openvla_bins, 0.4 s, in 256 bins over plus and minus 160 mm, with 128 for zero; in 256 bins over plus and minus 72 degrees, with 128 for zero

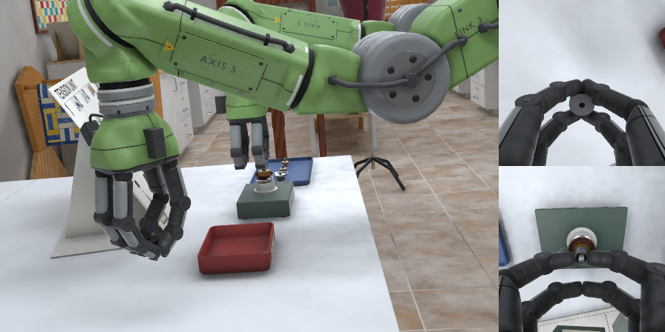R 7 5 1152, 10 97 24, -13 25 -96, 10, tips 18 -13 130, 18 13 130, -18 6 130, -18 -6 130. L -114 87 731, 10 97 24, 70 -24 67, 0, tips 19 6 146, 18 -7 146, -18 -6 146, -18 6 146. Base. Camera 1262, -10 -97 -24

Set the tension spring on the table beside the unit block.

126 111 123 128 128 128 0 128 128 128 128 128 128 128 128 128 128 128 128 128 128 128 128 128 128 1 128 128 128 128 128 128 128 128 128 128 128 128 128 128 128
